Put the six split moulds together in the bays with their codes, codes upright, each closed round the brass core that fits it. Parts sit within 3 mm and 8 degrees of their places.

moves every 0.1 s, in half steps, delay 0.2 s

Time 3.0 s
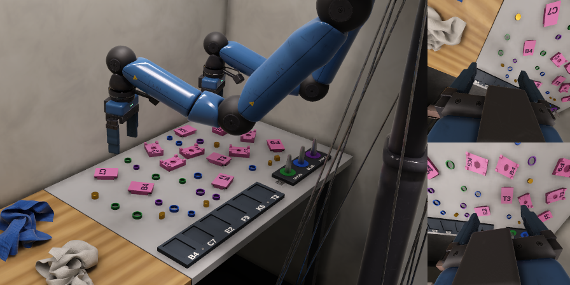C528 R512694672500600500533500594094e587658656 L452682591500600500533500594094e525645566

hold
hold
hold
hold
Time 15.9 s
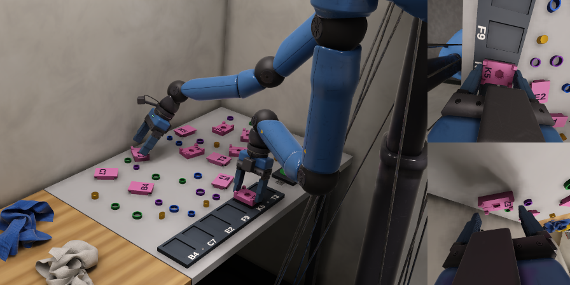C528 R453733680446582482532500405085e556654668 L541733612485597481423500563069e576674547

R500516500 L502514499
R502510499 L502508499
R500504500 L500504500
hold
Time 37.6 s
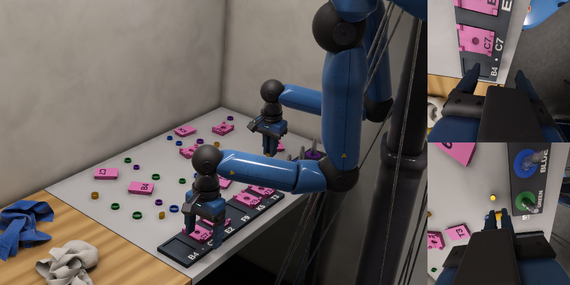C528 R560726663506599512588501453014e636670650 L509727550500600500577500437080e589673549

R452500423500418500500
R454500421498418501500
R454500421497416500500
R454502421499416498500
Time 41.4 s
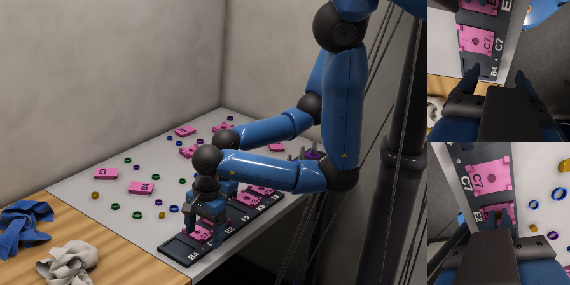C528 R517734583492599490423500563014e586669635 L509727550500600500577500437080e589673549

R500500500500500500509
hold
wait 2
R500498500 L501500502500500500505
R500486500 L502502506500496500500
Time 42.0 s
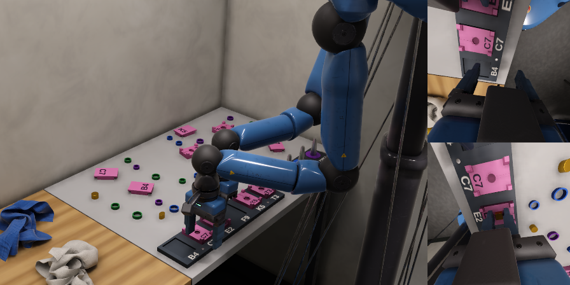C528 R517735583492599490423500563023e586669635 L509727550500600500577500437080e589673549

R501476504500502500500 L503506513500492500500
R502474524500506500500 L506508526500484500500
R502476547502510499507 L507506541500476500500
R503484573503516497500 L510502556500468500500
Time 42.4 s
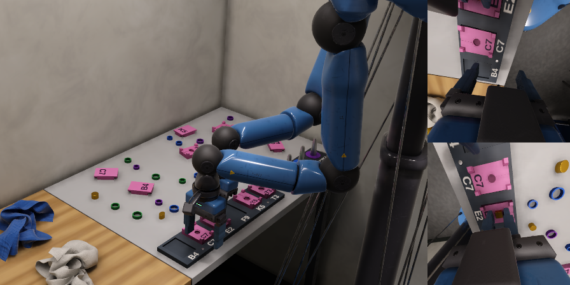C528 R517732583492599490423500564023e586669635 L509728551500600500579500439085e589673549

R503492596503520497500 L511500571501460502500
R503498611502524499500 L513500580501454502500
R504500618502526499500 L514500587500450500500
R505500620503526497500 L514500589500448500500
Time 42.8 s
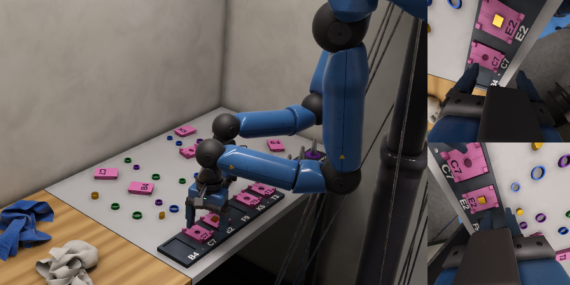C528 R517728601492599493432500574030e593672644 L512729565500600500593500464085e589673546

R505500620505526496500 L515500588502448499500
R504502621503528497500 L515500588502448499500
R504502621502528496500 L515498591502448499500
R505500620502526496500 L517498590501448502500
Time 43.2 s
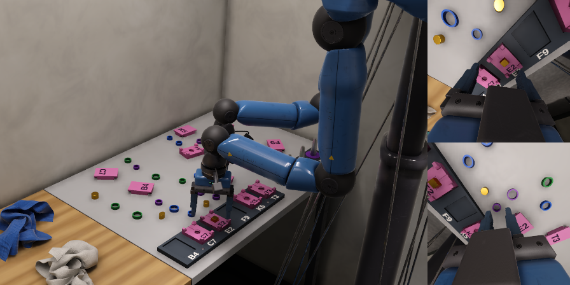C528 R518728628493600496449500586030e600673650 L515729585500600499600500502085e582674545

R504500621503526497500 L515500588500448500500
R504500621503526497500 L514500589502448499500
R505500620502526496500 L514498589502448499500
R505500620503526495500 L515498588502448499500
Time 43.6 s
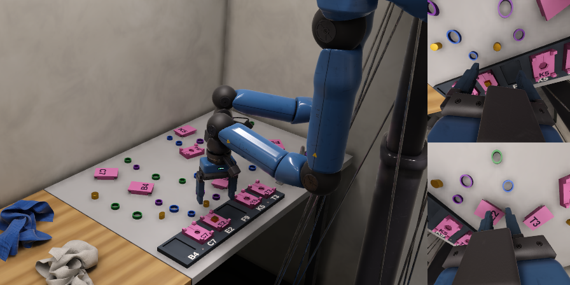C528 R518728654495600497467501594030e601673652 L518729604500600499592500540085e574674550

R504500621505526496500 L515500588503448500500
R502500620503528497500 L515500588501448502500
R503500617502526496500 L516500585500450500500
R502504604502522496500 L512502575502456499500
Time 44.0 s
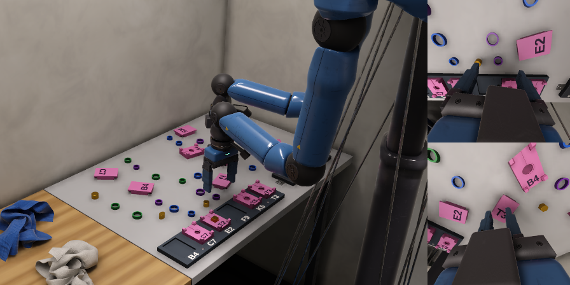C528 R519728680498600499487500599030e596673657 L521729624500600500569500572085e567673561

R501508587502518499500 L509508562502462499500
R501514558502514499500 L507512543502474499500
R501518533502508499500 L506516526502484499500
R501516514 L503514510
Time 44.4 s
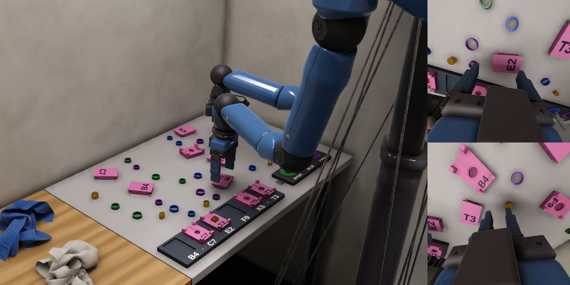C528 R520730701499600499503501600030e589671663 L523730640500600499543500590085e563671571

R498510504 L501510502501498502500
hold
hold
R500500500 L498500501
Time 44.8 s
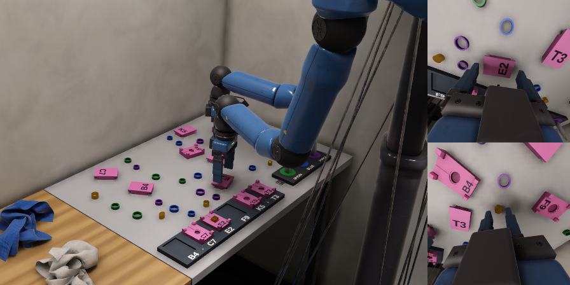C528 R520733704500600500505500600030e589671664 L524733642500600500539500592085e563670572

hold
R500502500 L500500500
R502508499 L500508500
R502514499 L500518500
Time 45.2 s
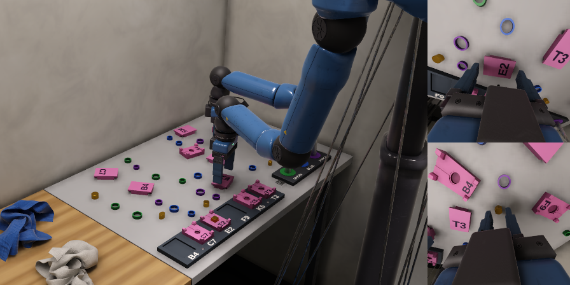C528 R519733704500600500505500600030e589671664 L524733642500600500539500592085e563670572

R502520499 L500524500
R500520500500500500490 L500526500500500500490
R498516501 L500520500
R498508501 L500512500
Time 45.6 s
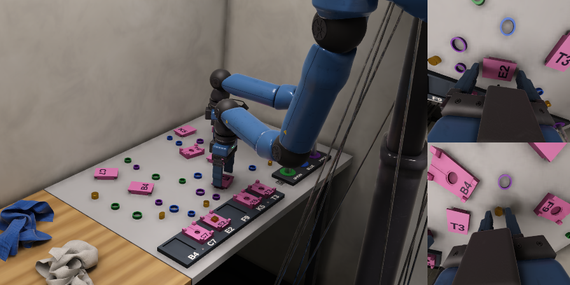C528 R520737704500600500505500600030e588671664 L524737642500600500539500592085e562670572

R500504500 L502506499
hold
hold
R502498499500500500488 L500498500500500500491
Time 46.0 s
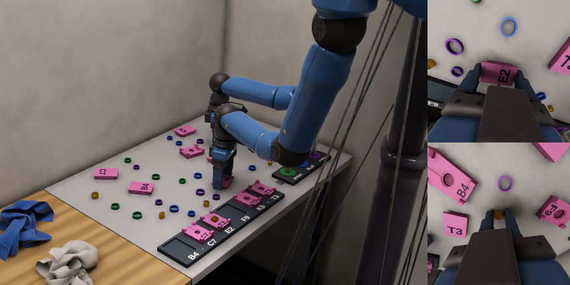C528 R519739704500600500505500600020e588670664 L524740642500600500539500592075e562670573

hold
R500500500
L500500500
hold
